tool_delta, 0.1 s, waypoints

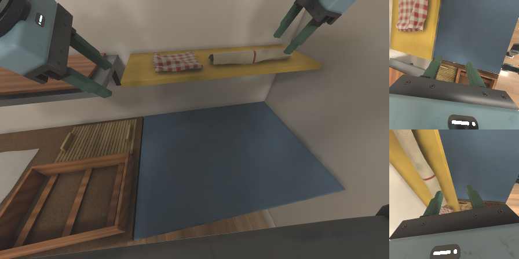R 247 106 434, -23 93 30, 19 34 -92, 58. L -182 128 262, 29 84 46, 17 43 -89, 58. Base. Head -6 47. Camera 550, 0 73 68, 100 0 0

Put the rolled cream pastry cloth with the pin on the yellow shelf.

done
